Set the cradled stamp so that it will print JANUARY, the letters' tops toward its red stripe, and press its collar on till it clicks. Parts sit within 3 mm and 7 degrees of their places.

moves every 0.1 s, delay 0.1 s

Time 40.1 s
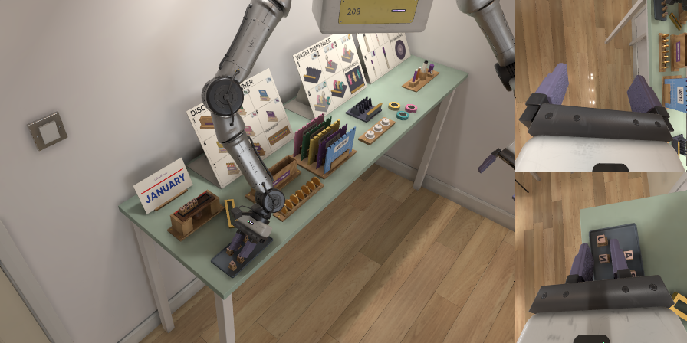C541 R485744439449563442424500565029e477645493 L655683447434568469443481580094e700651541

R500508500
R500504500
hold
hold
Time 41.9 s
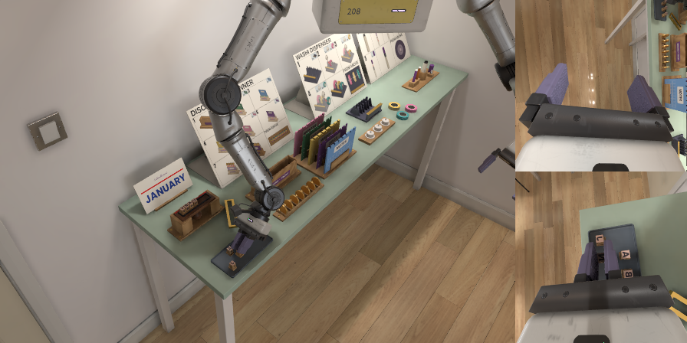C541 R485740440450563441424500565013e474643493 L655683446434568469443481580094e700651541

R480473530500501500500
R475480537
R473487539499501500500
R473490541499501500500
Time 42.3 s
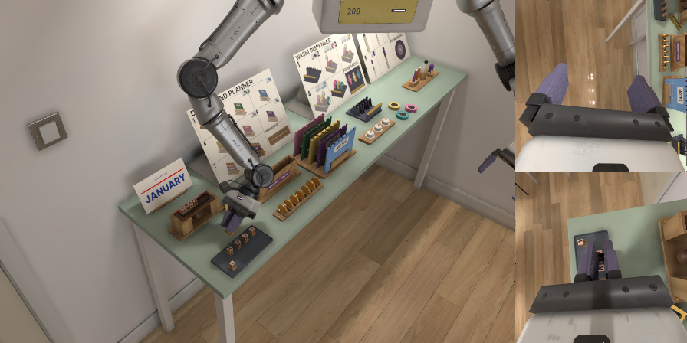C541 R476730453449563442425500566013e460633498 L655683446434568469443481580094e700651541

R473491541500501500500e477485520
R473491541500501500500e479484519
R473491540500501500500
R472493539
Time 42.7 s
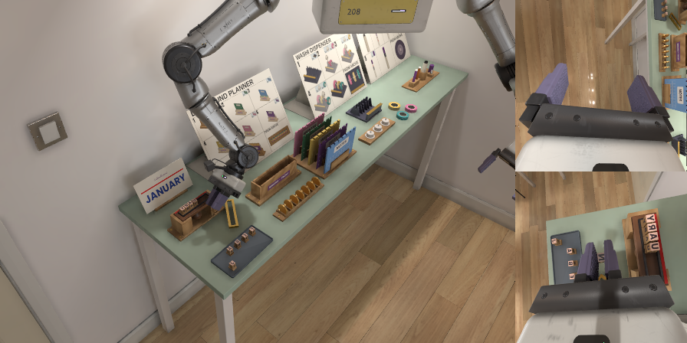C541 R464726471448563442426501567013e449627508 L655683446434568469443481580094e700651541

R474497535500501500500
R478505526
R484512516
R490512506
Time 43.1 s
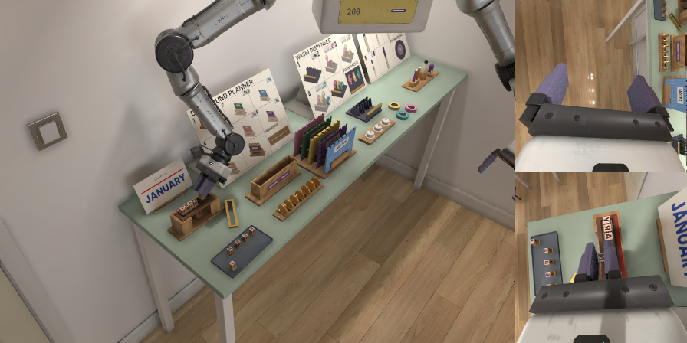C541 R453726484448563443426501568013e443622516 L655683447434568469443481580094e700651541

R496508500
R499504499
hold
hold
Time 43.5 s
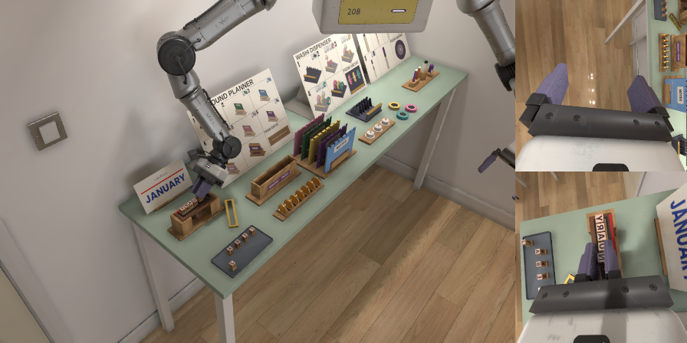C541 R452729485448563443426501568013e444624516 L655683446434568469443481580094e700651541

R500500500
hold
R499502499
R498504499
R498505499
R499505499
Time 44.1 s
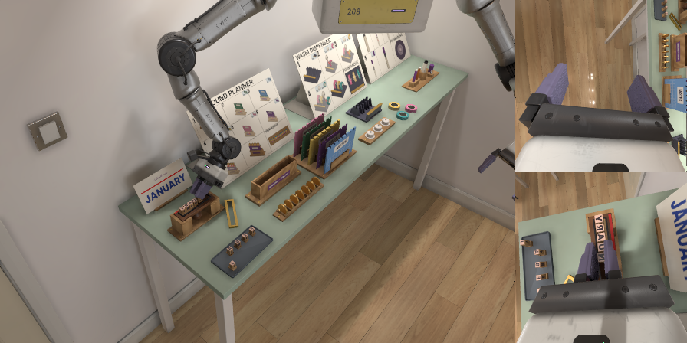C541 R451730485448563443426501568013e445625516 L655683446434568469443481580094e700651541

R500505499
R500505500
R500503500
hold
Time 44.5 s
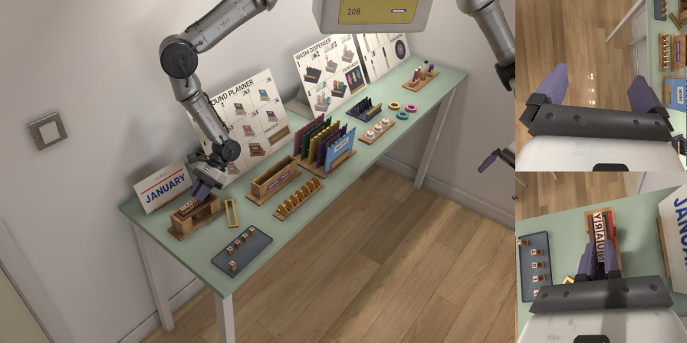C541 R451732485448563443426501568013e446627516 L655683446434568469443481580094e700651541

hold
R500500500
hold
hold
hold
R500500500500500500516
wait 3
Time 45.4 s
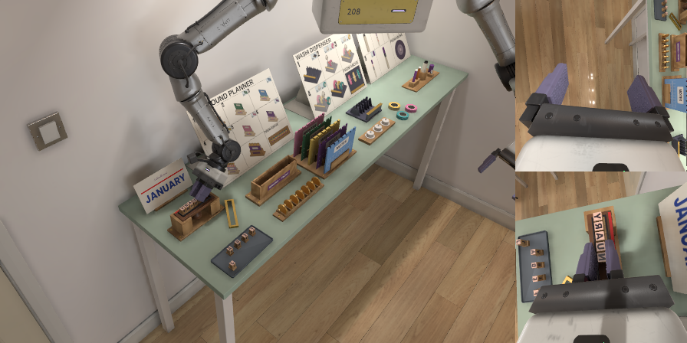C541 R451732485448563443426501568021e446627516 L655683446434568469443481580094e700651541

hold
hold
R500498500
R501493500
R504488497
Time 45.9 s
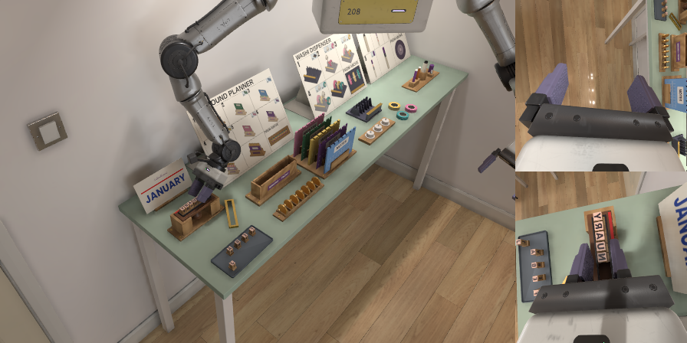C541 R451732485448563443426501568029e446626516 L655683446434568469443481580094e700651541

R511486488
R518489478
R523497467500499500500
R526504460
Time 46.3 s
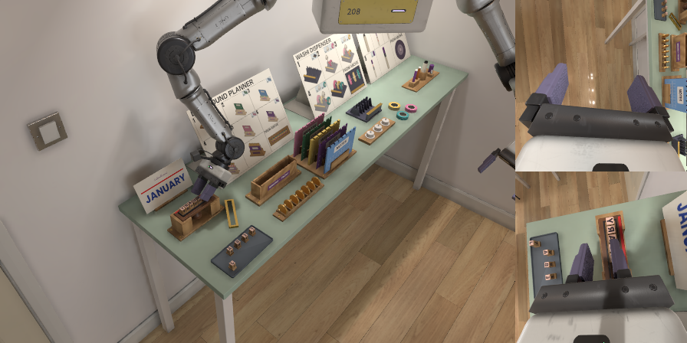C541 R455727480448563443426501568029e445624515 L655683447434568469443481580094e700651541

R528508457500499500500
R528510458500498500500e523516474
R527514459
R524518462500499500500
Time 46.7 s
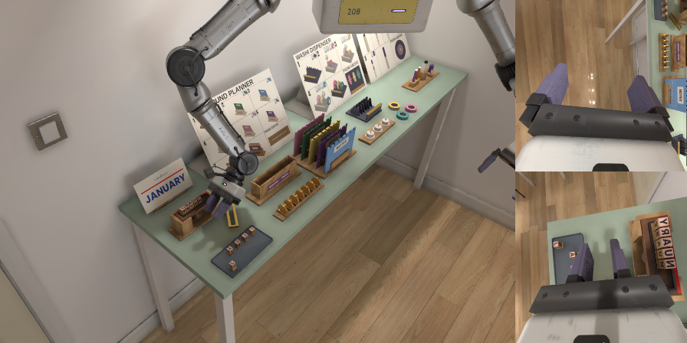C541 R467730462449563442425500566029e452630505 L655683447434568469443481580094e700651541

R520519470
R515518478
R510514485
R506509492
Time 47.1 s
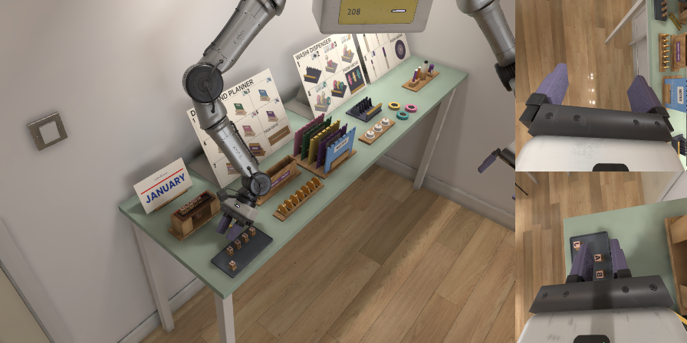C541 R476737448449563441425500566029e464638498 L655683446434569469443481580094e700651541

R502504497
hold
hold
R500506500500499500500
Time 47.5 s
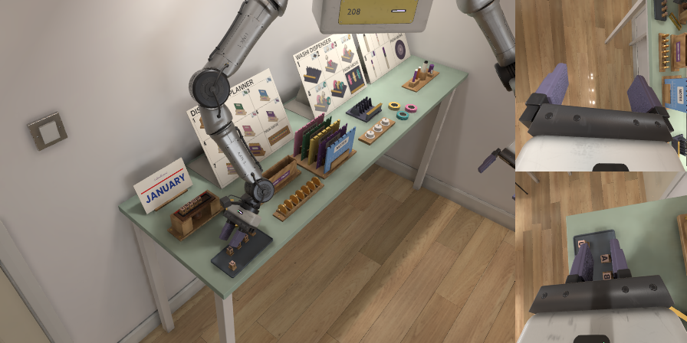C541 R477740446449563441424500566029e467640497 L655683446434568469443481580094e700651541

R500513500
R501516500
R501515500
R500511500
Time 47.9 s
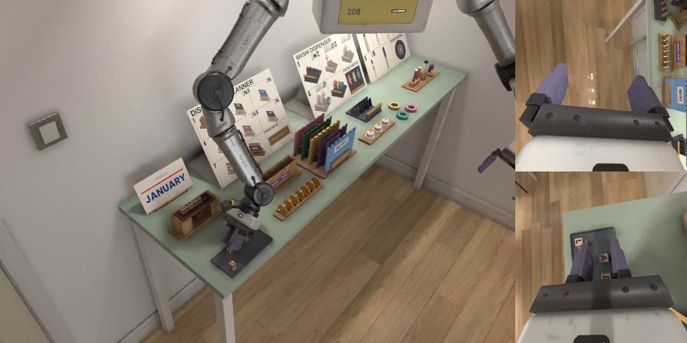C541 R477744446450563441424500565029e470643497 L655683447434568469443481580094e700651541

R500508501
R500504500
hold
hold
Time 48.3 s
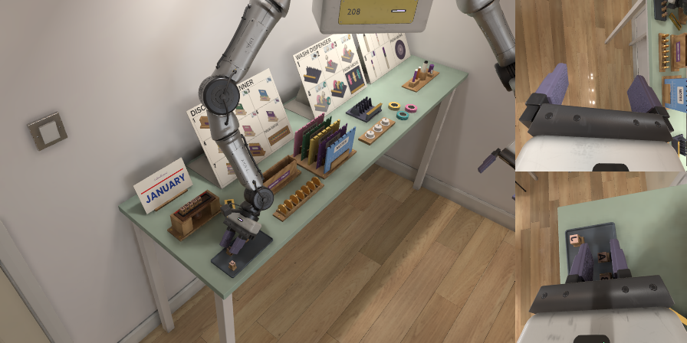C541 R478748446450563441424500565029e473646497 L655683447434568469443481580094e700651541

R500500500500500500471
hold
R500500500
hold
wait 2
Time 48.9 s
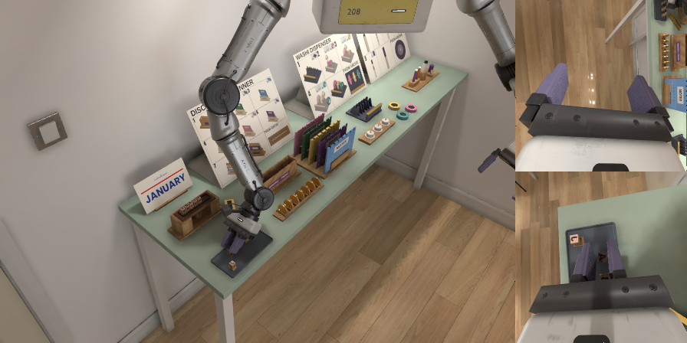C541 R478748446450563441424500565017e473646497 L655683446434568469443481580094e700651541

hold
hold
R500496500
R500489500
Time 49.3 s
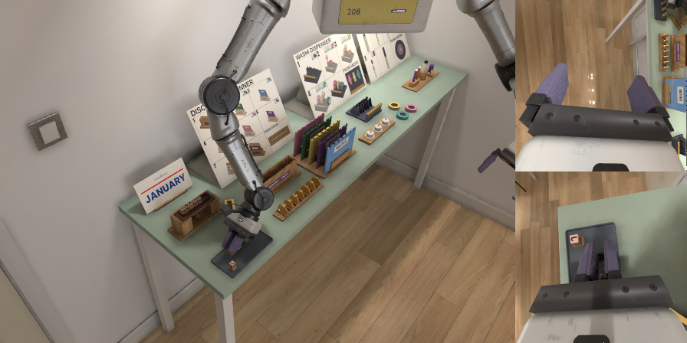C541 R478748446450563441424500565013e473646497 L655683446434568469443481580094e700651541

R498480502
R496472507e476479500
R491469516e471476504
R486471528500501500500
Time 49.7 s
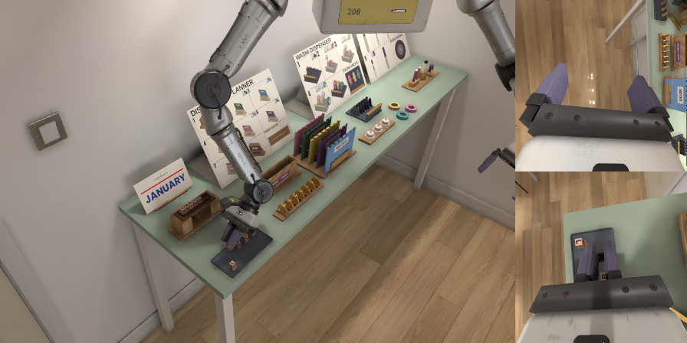C541 R477740447450563441424500565013e466640497 L655683446434568469443481580094e700651541

R481476538
R479482543500501500500
R478487545500502500500
R477488546
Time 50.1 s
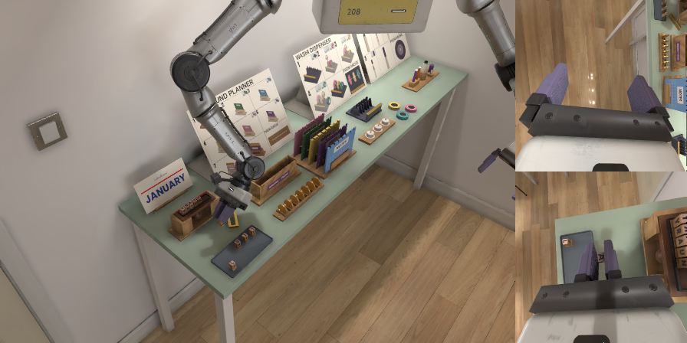C541 R470729462449563442425500566013e453630505 L655683446434568469443481580094e700651541

R477490545500501500500e482485520
R478493543
R481499535500501500500
R483507525
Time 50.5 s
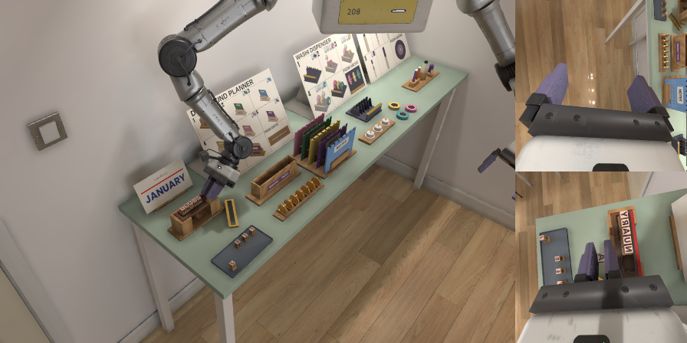C541 R460725481448563443426501567013e445624514 L655683446434568469443481580094e700651541

R487511513
R494511505
R498507500
hold
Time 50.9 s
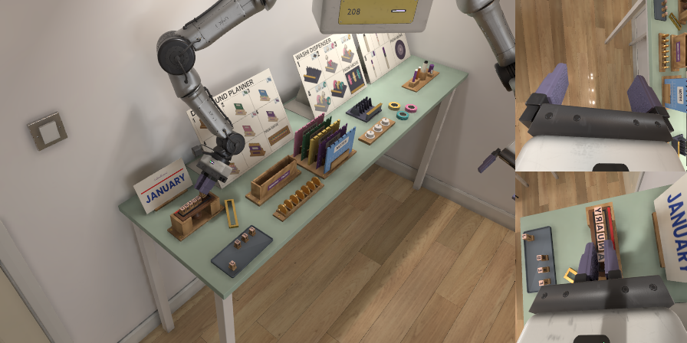C541 R454728488448563443426500568013e444625517 L655683447434568469443481580094e700651541

hold
hold
R500501500
R499502499
R499504499
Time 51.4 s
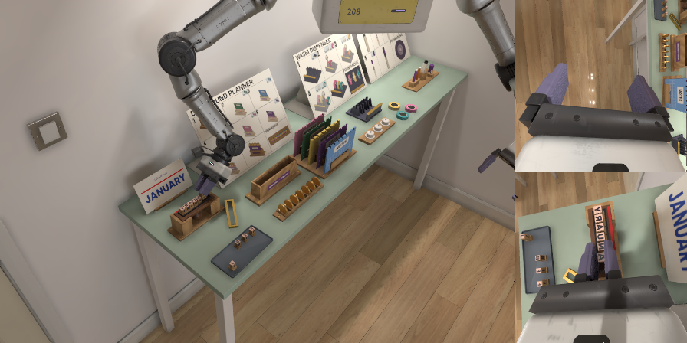C541 R454729488448563443427500568013e445625517 L655683446434568469443481580094e700651541

R499505499
R500505500
R500505500
R500505500
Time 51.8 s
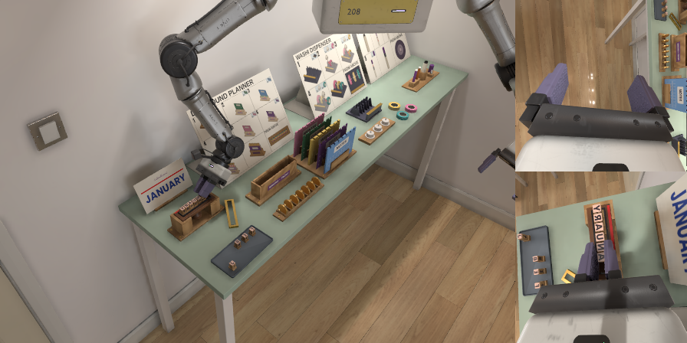C541 R454731488448563443426500568013e445627517 L655683446434568469443481580094e700651541

R499503499
hold
hold
R500500500
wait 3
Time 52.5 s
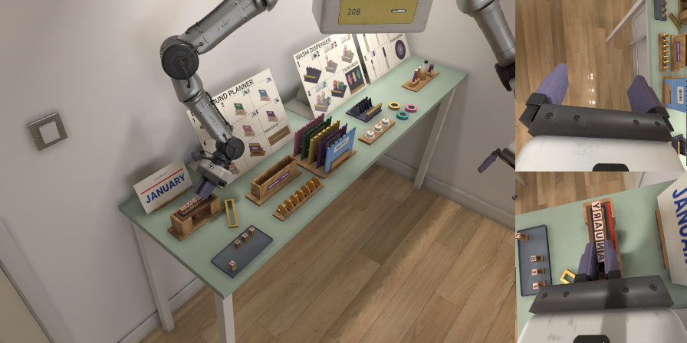C541 R454732488448563443426500568013e446628517 L655683446434568469443481580094e700651541

R500500500500500500516
hold
hold
hold
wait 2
